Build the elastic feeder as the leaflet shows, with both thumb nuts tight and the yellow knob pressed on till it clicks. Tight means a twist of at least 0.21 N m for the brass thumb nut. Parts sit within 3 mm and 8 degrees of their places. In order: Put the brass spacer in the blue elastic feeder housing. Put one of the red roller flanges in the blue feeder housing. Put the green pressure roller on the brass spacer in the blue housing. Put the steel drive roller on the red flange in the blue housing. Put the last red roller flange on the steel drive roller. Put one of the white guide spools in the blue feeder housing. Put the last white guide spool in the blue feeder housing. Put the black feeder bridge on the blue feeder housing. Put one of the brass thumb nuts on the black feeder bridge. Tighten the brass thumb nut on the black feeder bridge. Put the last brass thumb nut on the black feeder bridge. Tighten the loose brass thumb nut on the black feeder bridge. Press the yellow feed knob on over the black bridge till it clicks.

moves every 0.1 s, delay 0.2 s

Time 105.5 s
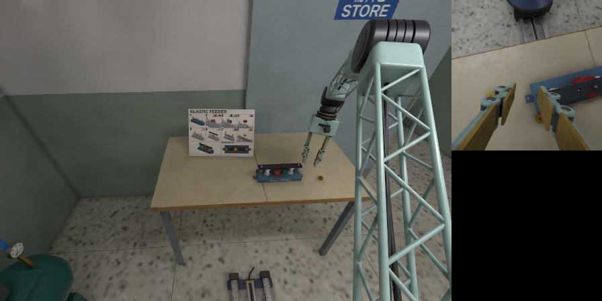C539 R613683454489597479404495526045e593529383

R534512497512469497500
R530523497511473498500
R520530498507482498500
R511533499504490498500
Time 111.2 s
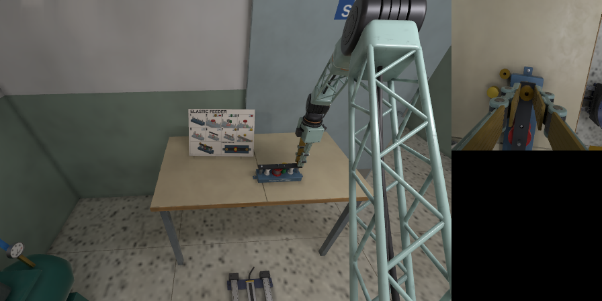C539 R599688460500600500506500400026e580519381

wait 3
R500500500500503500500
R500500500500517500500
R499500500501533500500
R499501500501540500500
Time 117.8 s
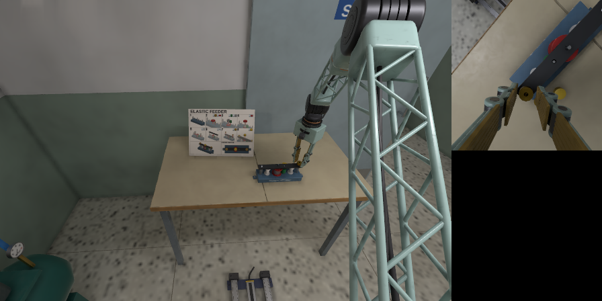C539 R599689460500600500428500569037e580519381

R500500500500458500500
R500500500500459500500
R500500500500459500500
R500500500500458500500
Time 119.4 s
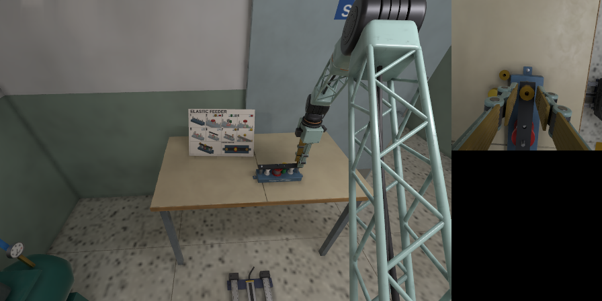C539 R599689460500600500507500400037e580519381

R500500500500461500463
R500500500500475500500
hold
R500500501
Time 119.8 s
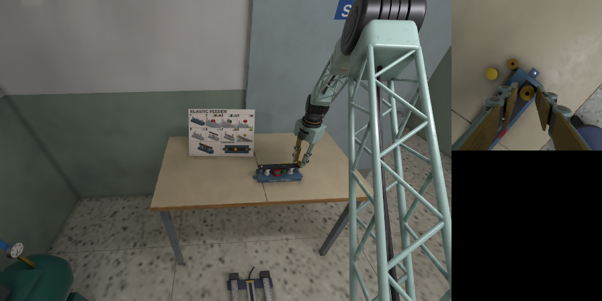C539 R599688460500600500561500420032e580519381

hold
hold
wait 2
R500500501500518500500
R500500501500535500500
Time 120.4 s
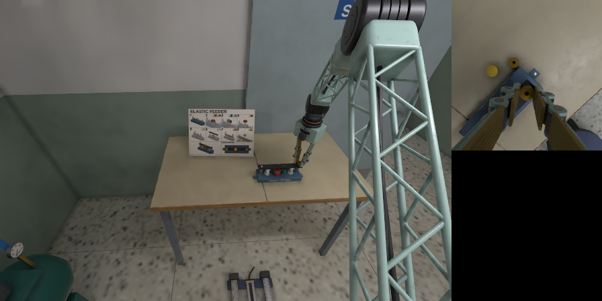C539 R599688460500600500563500422027e580519381

R500500501500542500500
R500500501500543500500
R500500501500543500500
R500500501500542500500
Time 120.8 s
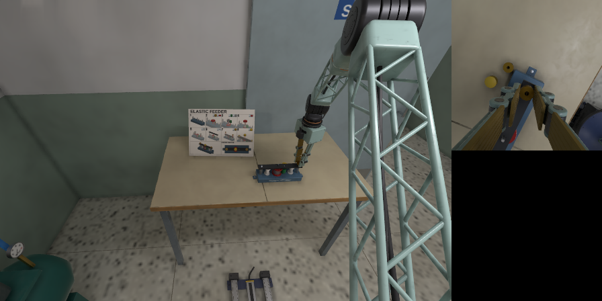C539 R599689460500600500528500404027e580519381

R500500500500542500500
R500500500500542500500
R500500500500542500500
R500500500500542500500
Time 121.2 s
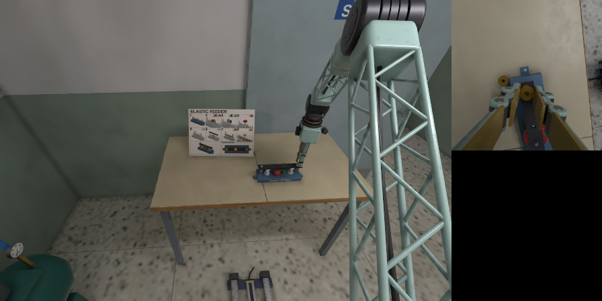C539 R599689460500600500467500406027e580519381

R500500500500542500500
R500500500500542500500
R500500500500542500500
R500500500500542500500
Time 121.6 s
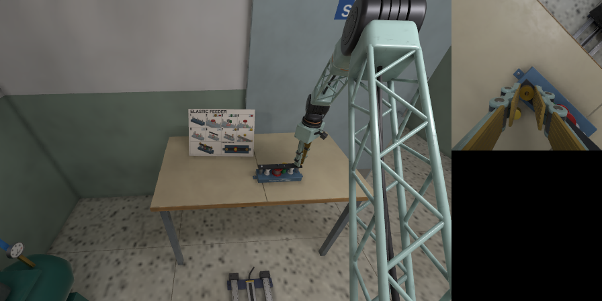C539 R599689460500600500418500443027e580519381

R499500500500541500500
R499500499500541500500
R499500499500542500500
R499500499500542500500
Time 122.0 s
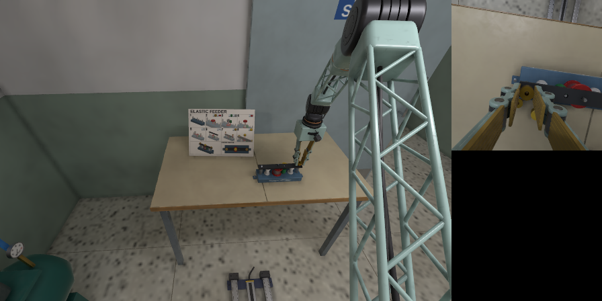C539 R599689460500600500400500501027e580519381

R499500500500542500500
R499500500500542500500
R499500500500541500500
R498500500500541500500
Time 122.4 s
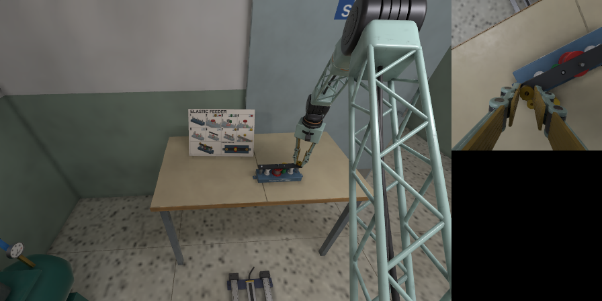C539 R600689460500600500419500559027e580519381

R498500500500542500500
R498500500500542500500
R498500500500542501500
R498500500500541501500
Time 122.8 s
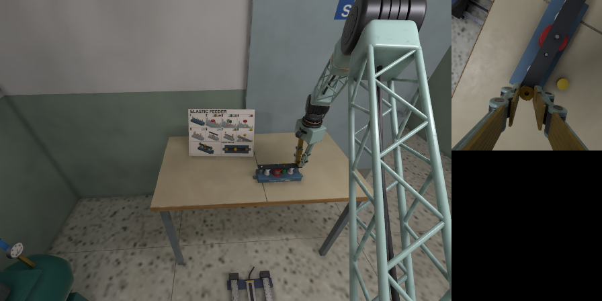C539 R600689460501600500468500595027e580519381

R498500500500541501500
R498500501500542501500
R498500501500542501500
R498500501500542500500
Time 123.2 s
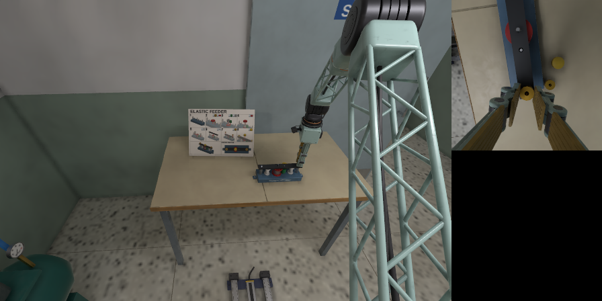C539 R600689460501600500529500596027e580519381

R498500501501542500500
R498500501501541501500
R499500501501541501500
R499500501501542500500
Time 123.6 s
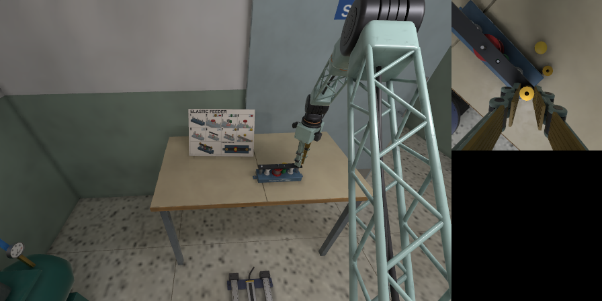C539 R600689460501600499580500561027e580519381

R499500501500539500500
R499500502500524500500
R499500502501509500500
hold
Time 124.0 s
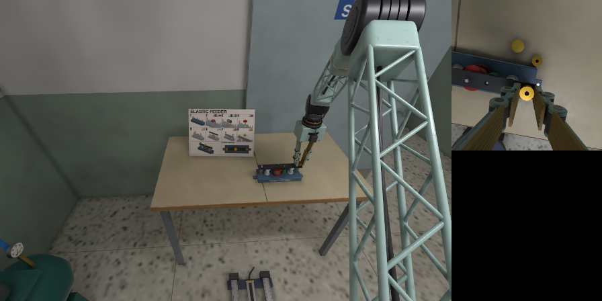C539 R599689460500600499600500505027e580519381

hold
R500500500500500500500
hold
hold
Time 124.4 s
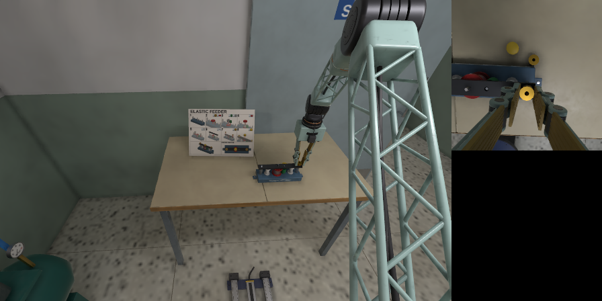C539 R599689460500600500600500496027e580519381

hold
R500500500500500500514
R500500500500500500511
hold
hold
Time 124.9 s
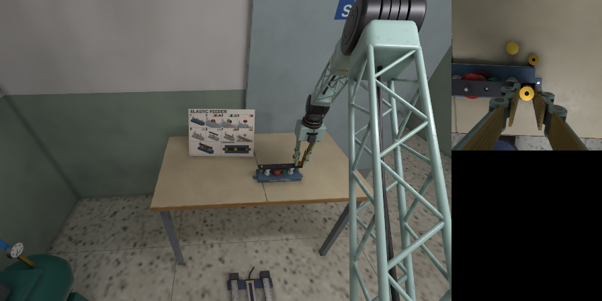C539 R599689460500600500600500496027e580519381

R500500501500499500500
R500500501500487500500
R499500501500473500500
R499500501500465500500
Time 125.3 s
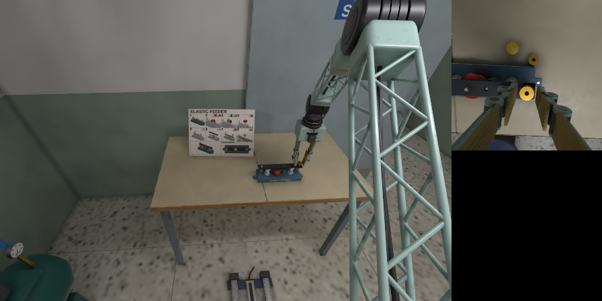C539 R599689460500600500600500497038e580519381

R499500500500461500500
R500500500500459500500
R500500500500458500500
R500500500500459500500
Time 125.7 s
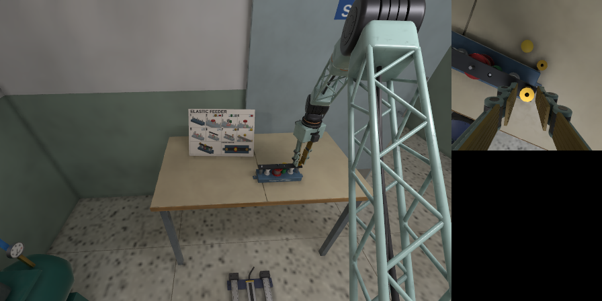C539 R599689460500600500591500542038e580519381

R500500500500459500500
R500500500500458500500
R500500500500458500500
R500500500500458500500
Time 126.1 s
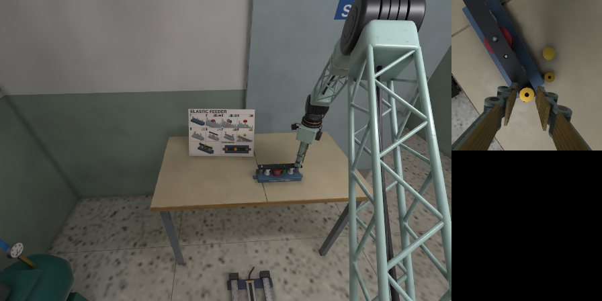C539 R599689460500600500550500587038e580519381

R500500500500459500500
R500500500499459500500
R500500500499458500500
R500500500500458500500
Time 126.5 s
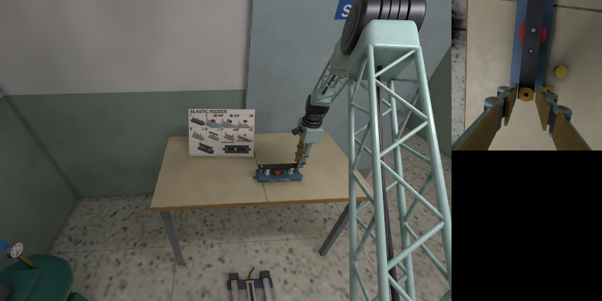C539 R599689460500600500483500598038e580519381

R500500500500458500500
R500500500500459500500
R500500500500458500500
R500500500500458500500
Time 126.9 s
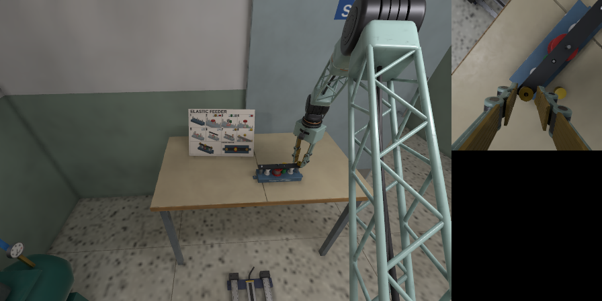C539 R599689460500600500434500575038e580519381

R500500500500458500500
R500500500500459500500
R500500500500459500500
R500500500500458500500
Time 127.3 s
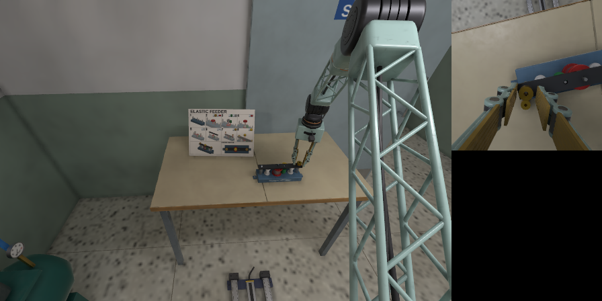C539 R599689460500600500403500523038e580519381

R500500500500458500500
R500500500500458500500
R500500500500459500500
R500500500500459500500
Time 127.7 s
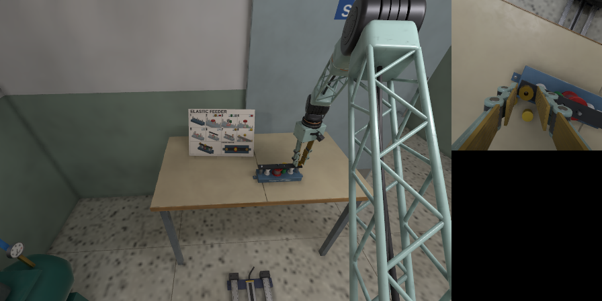C539 R599689460500600500407500462038e580519381

R500500500500458500500
R500500500500458500500
R500500500500459500500
R500500500500458500500
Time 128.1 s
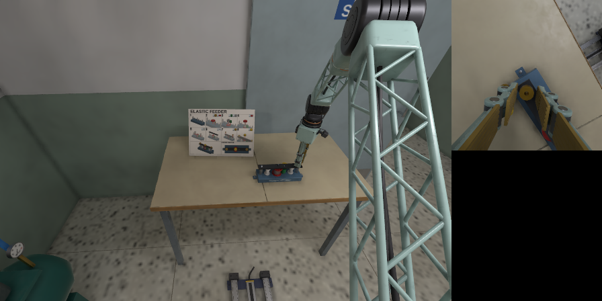C539 R599689460500600500447500415038e580519381

R500500500500458500500
R500500500500458500500
R500500500500459500500
R500500500500459500500
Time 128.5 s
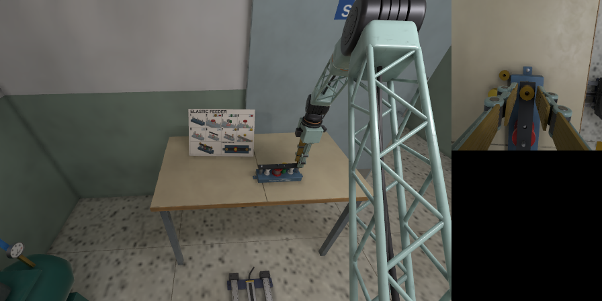C539 R599689460500600500506500400038e580519381

R500500500500466500462
R500500500500482500500
hold
hold
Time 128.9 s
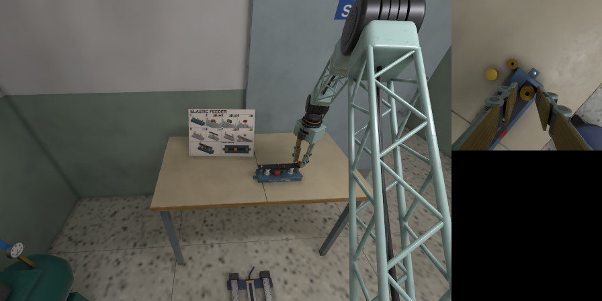C539 R599689460500600500559500419038e580519381

R500500501
hold
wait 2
R500500501500517500500
R500500501501534500500
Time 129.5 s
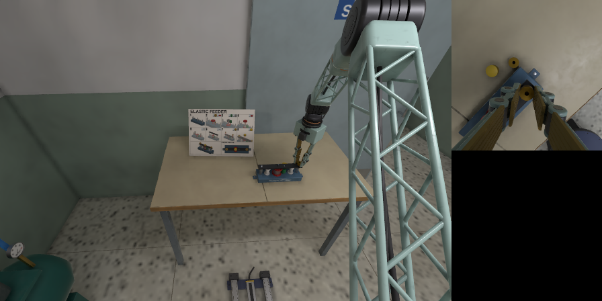C539 R599689460500600500563500422027e580519381

R500500501501542500500
R500500501500543500500
R500500501500542500500
R500500501500542500500
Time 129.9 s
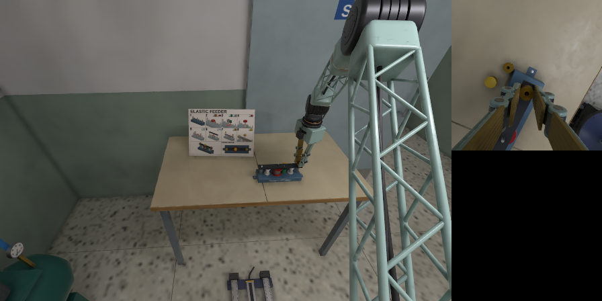C539 R599689460500600500528500404027e580519381

R500500501500542500500
R500500500501542500500
R500500500500542500500
R500500500500542500500
